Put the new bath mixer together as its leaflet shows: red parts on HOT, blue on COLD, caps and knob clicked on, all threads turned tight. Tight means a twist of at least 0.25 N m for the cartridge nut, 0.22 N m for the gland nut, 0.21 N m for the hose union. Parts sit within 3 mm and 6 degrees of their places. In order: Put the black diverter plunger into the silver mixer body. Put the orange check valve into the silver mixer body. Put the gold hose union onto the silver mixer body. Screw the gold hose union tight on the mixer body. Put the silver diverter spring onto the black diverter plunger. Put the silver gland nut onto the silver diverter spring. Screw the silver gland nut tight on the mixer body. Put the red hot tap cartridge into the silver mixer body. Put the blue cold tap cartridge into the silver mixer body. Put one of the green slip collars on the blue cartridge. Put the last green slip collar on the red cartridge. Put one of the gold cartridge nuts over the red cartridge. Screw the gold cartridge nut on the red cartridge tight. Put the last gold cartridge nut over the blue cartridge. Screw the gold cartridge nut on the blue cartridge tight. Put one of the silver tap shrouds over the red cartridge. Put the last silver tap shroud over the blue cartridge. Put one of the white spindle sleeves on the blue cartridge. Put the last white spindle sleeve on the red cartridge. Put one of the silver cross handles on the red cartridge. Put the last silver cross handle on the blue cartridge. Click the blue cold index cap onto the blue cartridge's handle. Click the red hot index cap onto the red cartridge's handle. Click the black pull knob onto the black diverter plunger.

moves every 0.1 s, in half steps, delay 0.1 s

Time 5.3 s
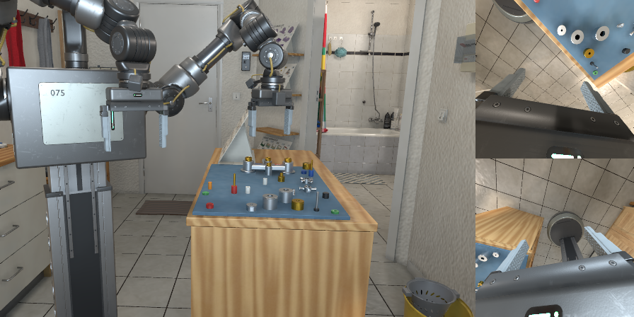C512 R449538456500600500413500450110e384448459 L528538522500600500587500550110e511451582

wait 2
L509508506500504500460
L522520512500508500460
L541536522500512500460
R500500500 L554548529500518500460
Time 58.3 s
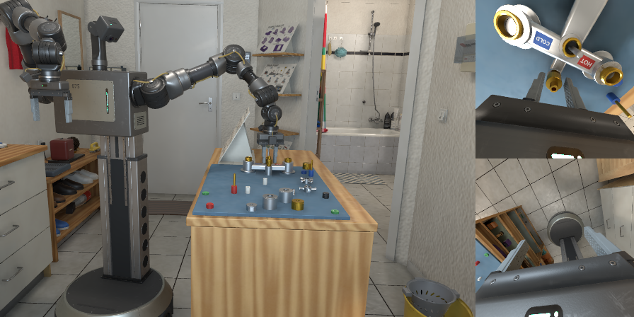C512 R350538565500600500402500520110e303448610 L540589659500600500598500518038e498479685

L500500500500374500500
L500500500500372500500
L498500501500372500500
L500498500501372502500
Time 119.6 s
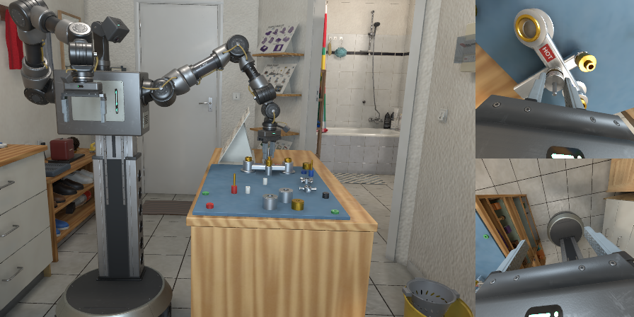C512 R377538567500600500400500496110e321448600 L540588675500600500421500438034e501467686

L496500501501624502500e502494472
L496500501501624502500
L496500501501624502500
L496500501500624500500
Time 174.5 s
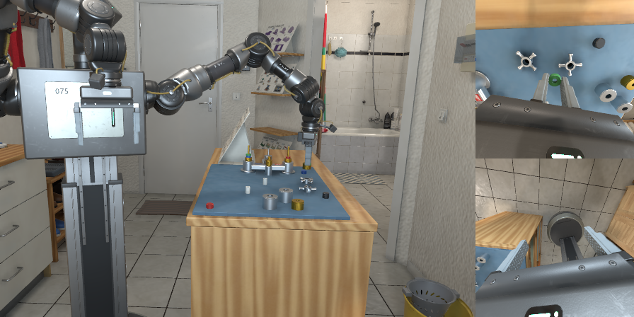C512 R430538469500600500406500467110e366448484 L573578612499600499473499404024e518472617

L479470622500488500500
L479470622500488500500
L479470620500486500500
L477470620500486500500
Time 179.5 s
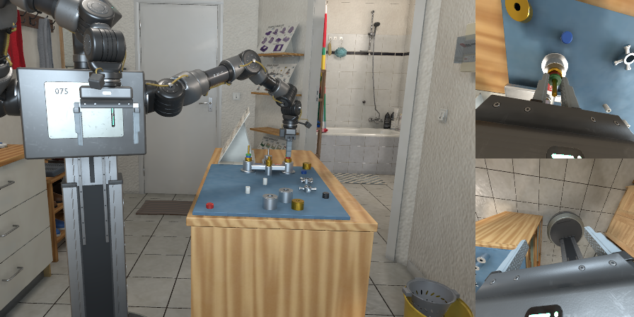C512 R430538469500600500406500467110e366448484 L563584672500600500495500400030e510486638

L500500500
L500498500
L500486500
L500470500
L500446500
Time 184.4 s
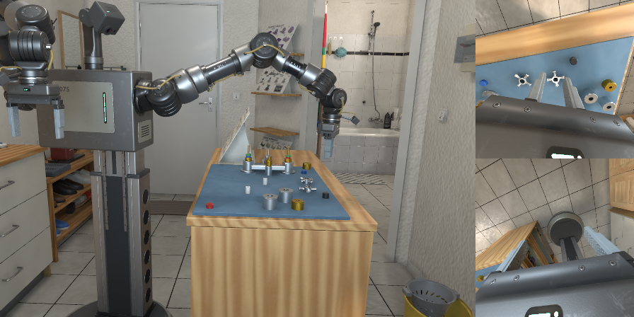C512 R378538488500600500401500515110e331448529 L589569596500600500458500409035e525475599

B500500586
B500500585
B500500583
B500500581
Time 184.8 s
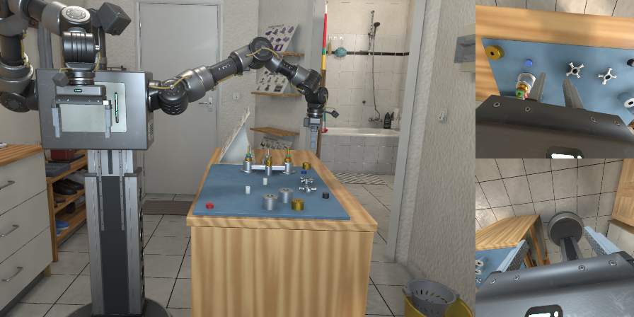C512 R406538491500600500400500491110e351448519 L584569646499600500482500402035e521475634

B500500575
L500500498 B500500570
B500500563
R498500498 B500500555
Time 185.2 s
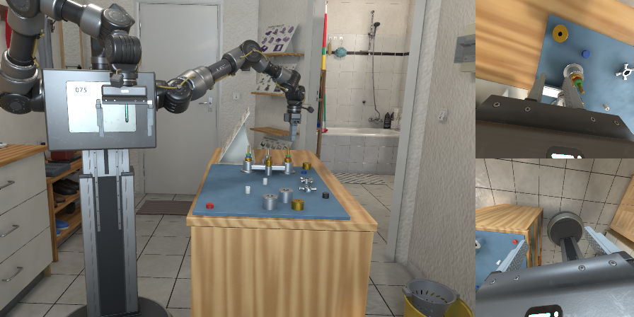C512 R433538501500600500406500466110e369448515 L567569696500600500507500400035e510475664

L500498498 B500501547
R496500498 B500501537
L501498496 B500501528
L501498496500502500500 B500501518
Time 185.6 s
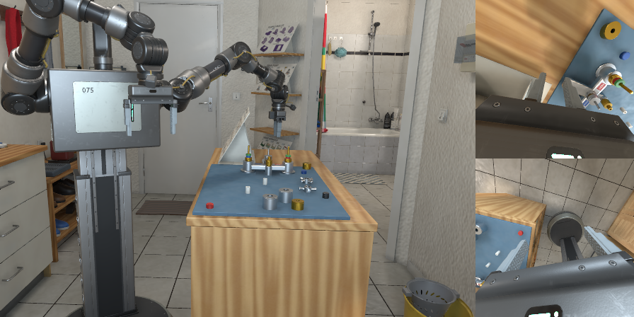C512 R446538509500600500411500454110e382448514 L552569721500600500521500402035e501475682

L501498496 B500501508
R498500498 L501498496
hold
hold
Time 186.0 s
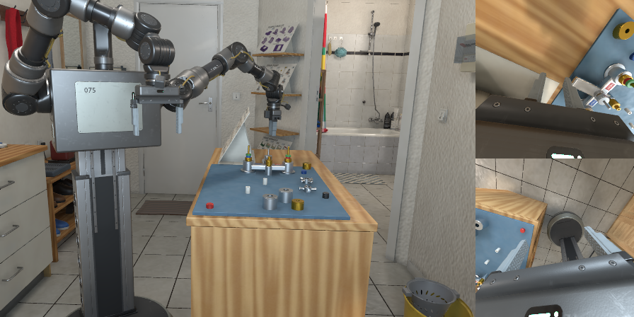C512 R449538511500600500413500451110e384448514 L549569726500600499524500403035e498475686

hold
hold
L510504492500496500526 B500500500
L522508482500492500500
L538516469500486500500
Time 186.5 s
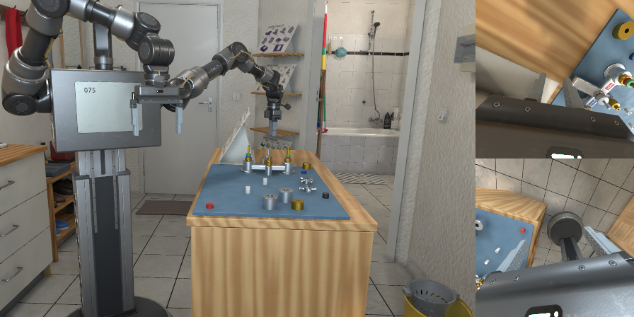C512 R449538511500600500413500451110e384448514 L549569726500600500524500403035e498475685

L551520459500480500500
L565526447500474500500
L577530439500470500500
L582534434500468500500
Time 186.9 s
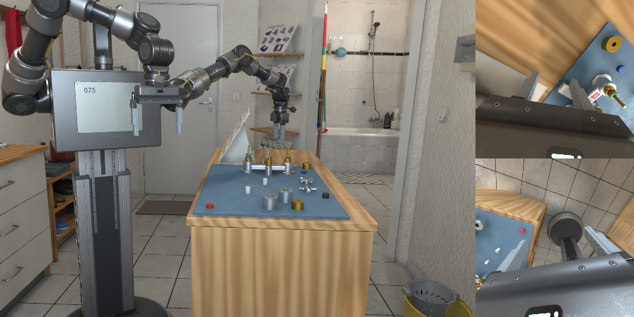C512 R449538511500600500413500451110e384448514 L558572718500600499536500407061e504479683

L584536432500466500500
L584534432500466500500
L584534432500466500500
L577532437500470500500
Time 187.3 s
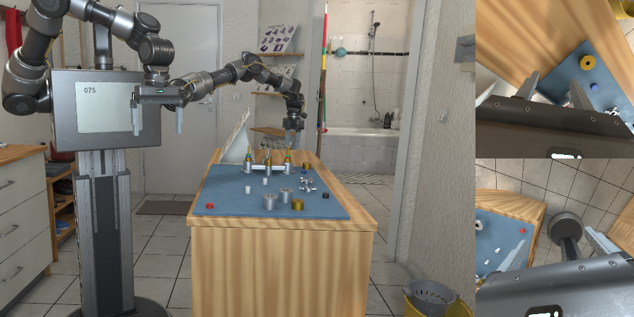C512 R449538511500600500413500451110e384448514 L574579706499600499555500416061e516489675

L568534444500474498500
L551536459500480498500
L532536471500486498500
L515530487500492500500
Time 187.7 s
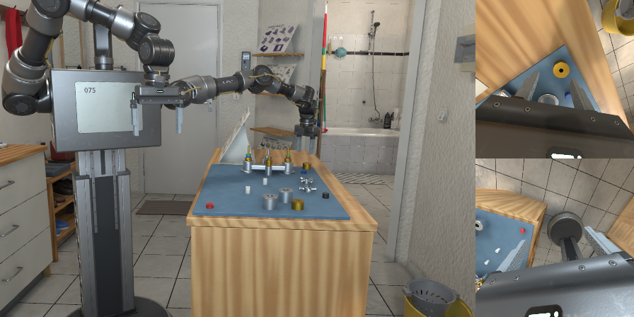C512 R449538511500600500413500451110e384448514 L587585695500600499569500428061e526501665

L507520495
hold
hold
hold
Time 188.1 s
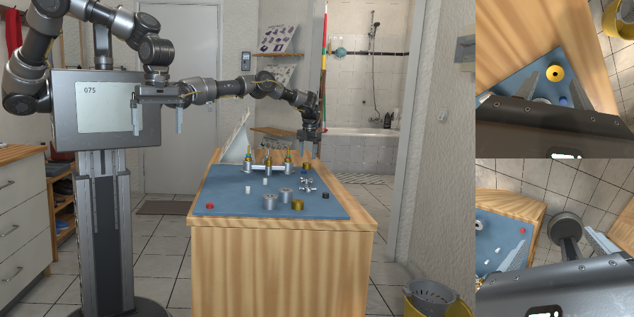C512 R449538511500600500413500451110e384448514 L589590693499600500572500430061e528505663

hold
L500510500
L500522498
L498538498
L500544500
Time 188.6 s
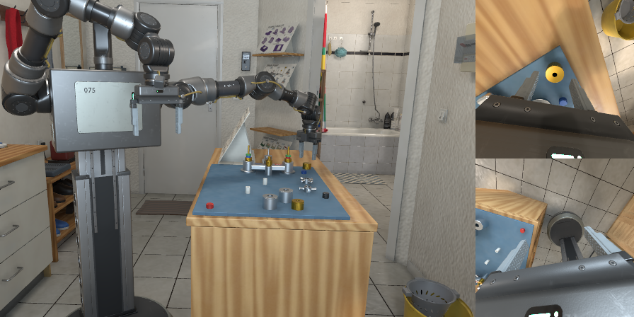C512 R449538511500600500413500451110e384448514 L589591693500600499571500430061e528507663

L498542500
L498534500
L500520500
L500512500
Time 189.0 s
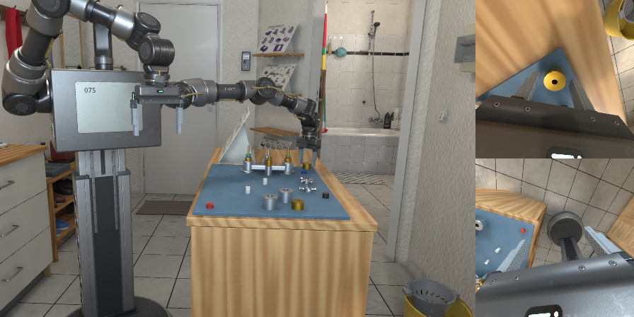C512 R449538511500600500413500451110e384448514 L589599693499600499571500430061e529512663

hold
L500502498
hold
L500500500500500500460
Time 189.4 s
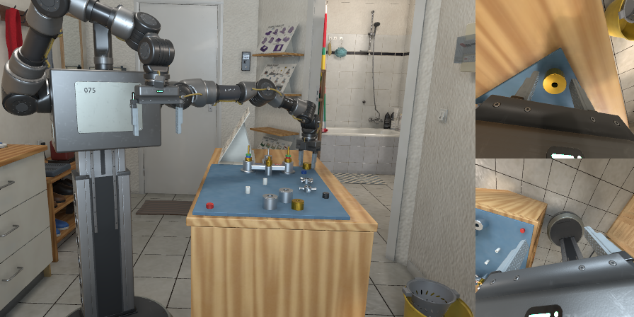C512 R449538511500600500413500451110e384448514 L589601693500600500572500430061e529513663

L500500500500500500460
L498500500500500500460
L498500500
L498498500500500500460
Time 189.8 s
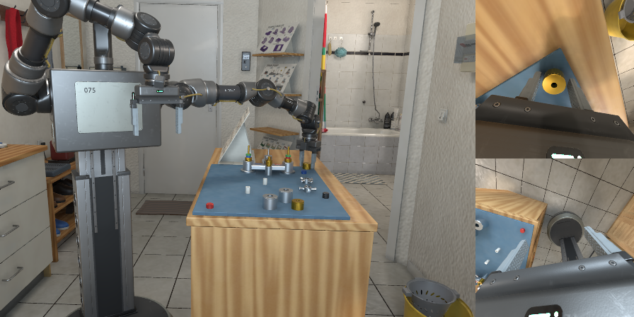C512 R449538511500600500413500451110e384448514 L589601693500600499572500430045e529514663

L500498500500500500490
L500498500500500500490
L500498500500500500490
hold
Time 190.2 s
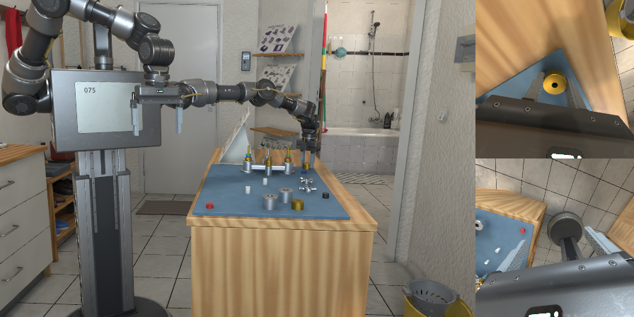C512 R449538511500600500413500451110e384448514 L589601693499600500571500430041e529514663

hold
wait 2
L498486500
L496470497
L492446490500496498500
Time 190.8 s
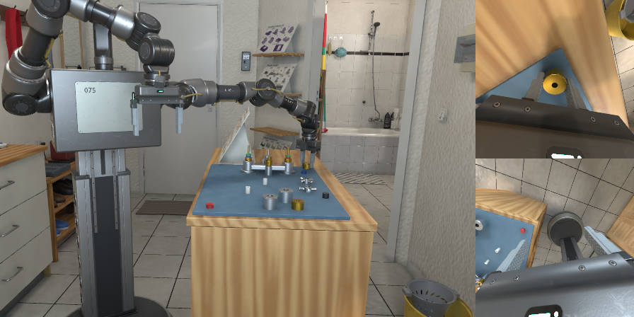C512 R449538511500600500413500451110e384448514 L589600693499600500571500430041e529513663

L481430484500492500500
L465418471500486500500
L450412462500482502500
L441410454500480500500
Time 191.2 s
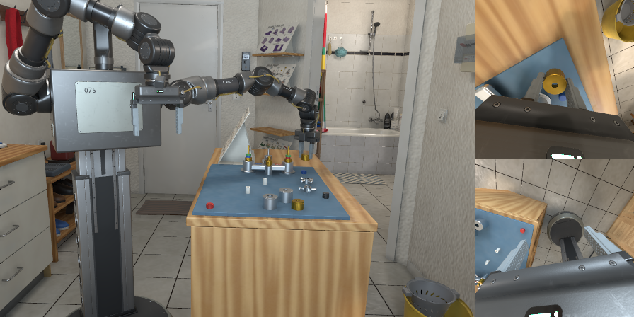C512 R449538511500600500413500451110e384448514 L585588689500600500576500435041e526501666

L436410453500478502500
L436414451500476502500
L437418447500476502500
L439434448500476502500
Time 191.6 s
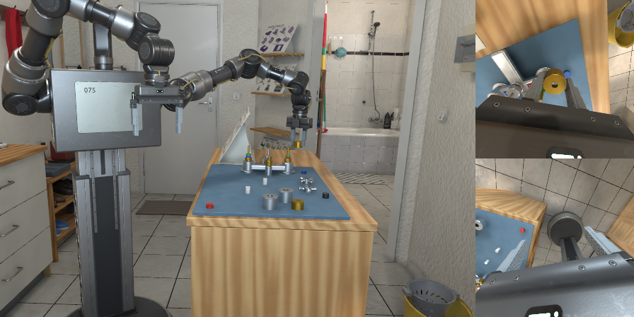C512 R449538511500600500413500451110e384448514 L573571681500600500584500447041e514483675

L442456452498478502500
L458486464498484502500
L474510477498490500500
L490520488
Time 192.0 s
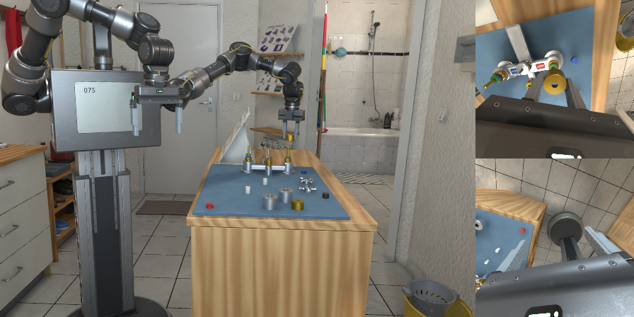C512 R449538511500600500413500451110e384448514 L564564673500600499590500457041e505476680

L497516495500498500500
hold
L498500500
hold
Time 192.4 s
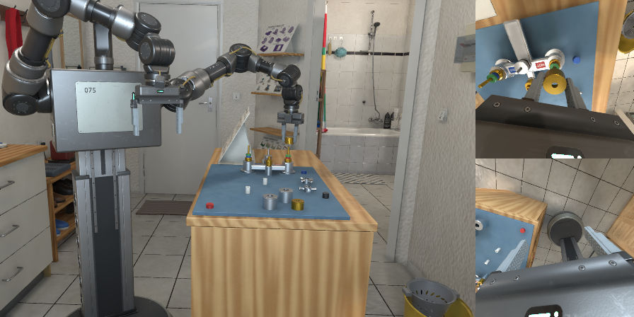C512 R449538511500600500413500451110e384448514 L563567672500600499591500459041e504477681

hold
hold
hold
hold
L500500500
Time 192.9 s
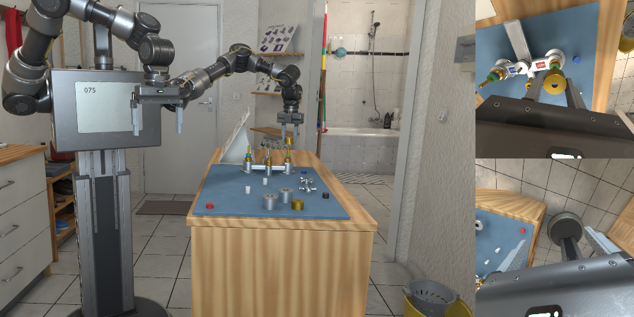C512 R449538511500600500413500451110e384448514 L563567672500600499591500459041e504477682

L500506500
L500510500
L500512500
L498512500
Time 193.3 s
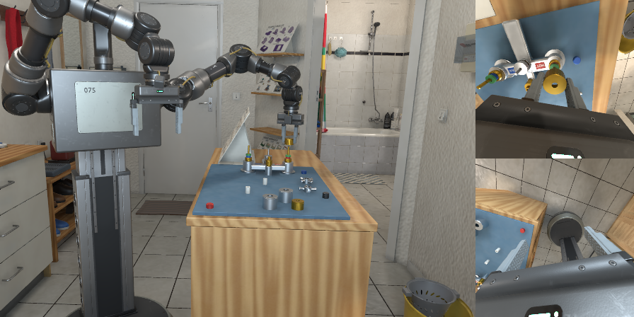C512 R449538511500600500413500451110e384448514 L563568672500600499591500459041e505478682

L498512498
L498512498
L498512500
L498512500
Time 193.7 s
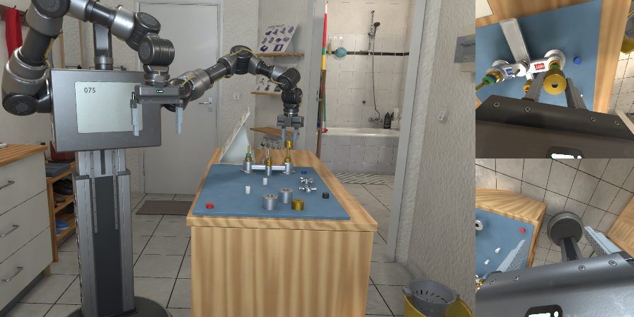C512 R449538511500600500413500451110e384448514 L563571672500600499591500459041e505479682

L500512500
L500512500
L500510500
L498510500
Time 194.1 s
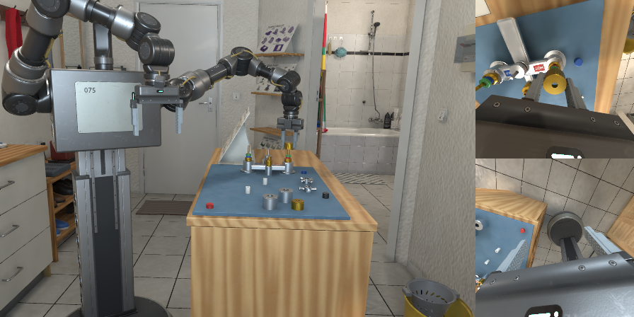C512 R449538511500600500413500451110e384448514 L563574672500600499591500459041e506480682

L498510500
L498512500
L498512500
L500512500
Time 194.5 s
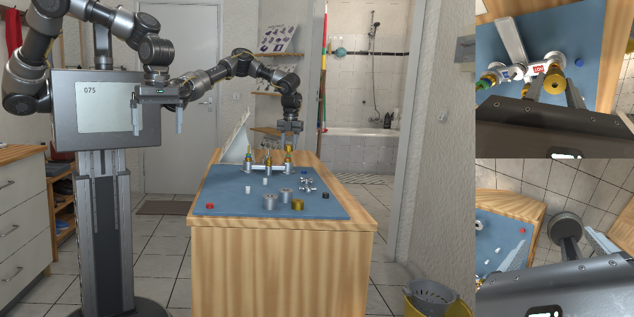C512 R449538511500600500413500451110e384448514 L563576672500600499591500459041e506482682

L500512500
L500512500
L498512500
L498510500
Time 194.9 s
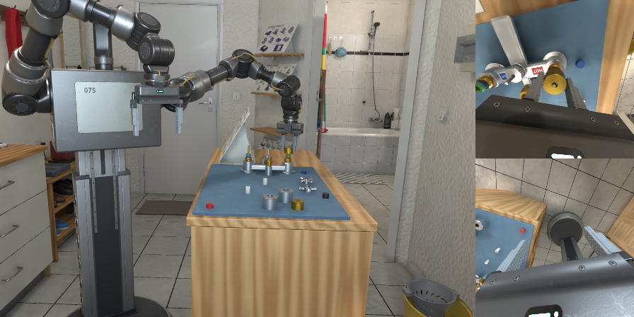C512 R449538511500600500413500451110e384448514 L563579672500600499591500459041e507483683

L498510500
L500512500
L498512500
L500512500
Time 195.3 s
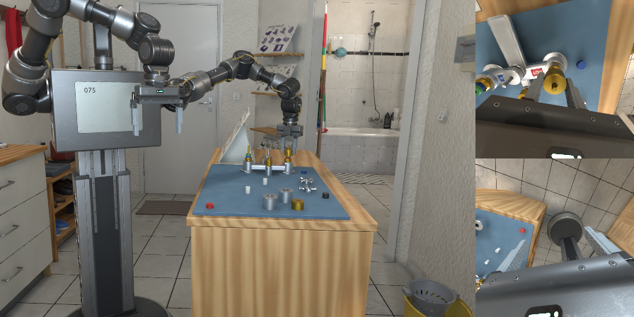C512 R449538511500600500413500451110e384448514 L563581672500600499591500459041e507484683

L498510500
L500512498
L498512498
L500512500
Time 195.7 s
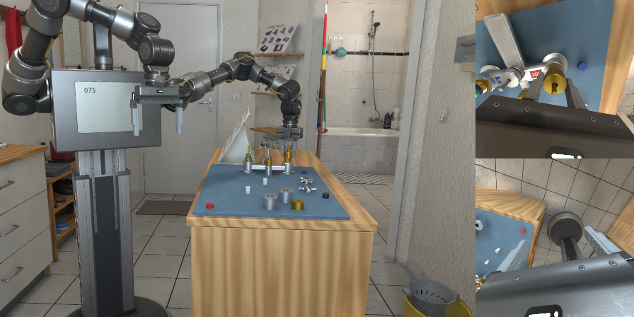C512 R449538511500600500413500451110e384448514 L563584672500600499591500459041e508486683

L500508500
hold
L500498500
hold
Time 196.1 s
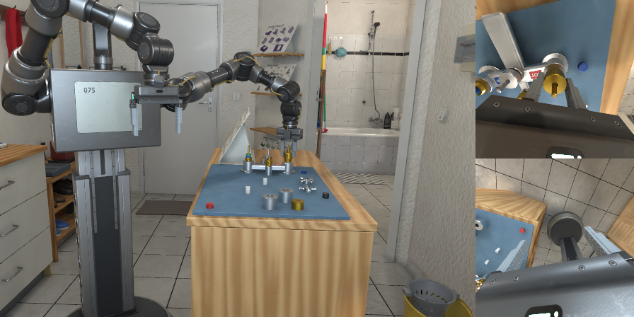C512 R449538511500600500413500451110e384448514 L563585672500600499591500459041e508486683

hold
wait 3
L500498500500502500500
L500498500500512500500
L500498500500548500500
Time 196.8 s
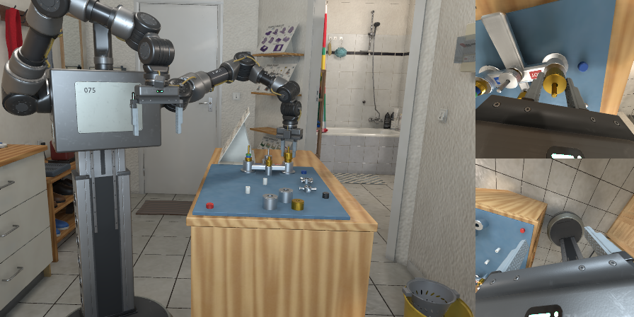C512 R449538511500600500413500451110e384448514 L563585672500600499591500458041e508486683

L500498500500586500500
L500500500500612500500
L500500500500620500500
L500500500500620500500
